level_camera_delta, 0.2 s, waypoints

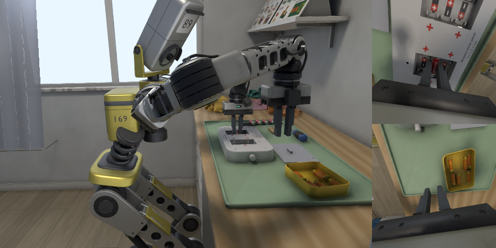R 246 219 693, 0 100 0, 99 0 15, 17. L 195 331 1060, 0 100 0, -100 0 -2, 13. Base. Camera 383, -1 27 96, 100 2 0

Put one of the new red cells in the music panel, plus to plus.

R500501500500500500500 L500513500500500501487 B500500500
